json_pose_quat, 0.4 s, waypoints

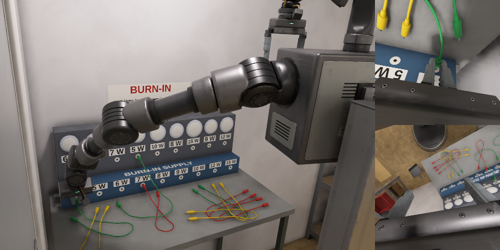R 313 49 634, 0 0 -100, 0 100 0, 110. L 447 769 50, 49 12 -87, -23 97 0, 11. Base. Camera -601 601 712, 92 -23 -32, -23 -97 5
{"right": {"position": [0.313, 0.049, 0.634], "rotation": [0.000, 0.000, -1.000, 0.000], "gripper": 0.110}, "left": {"position": [0.447, 0.769, 0.050], "rotation": [0.258, -0.112, 0.959, 0.031], "gripper": 0.011}, "base": [0.000, 0.000, 0.000]}

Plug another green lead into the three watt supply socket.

{"left": {"position": [0.465, 0.773, 0.050], "rotation": [0.264, -0.111, 0.958, 0.034], "gripper": 0.000}}
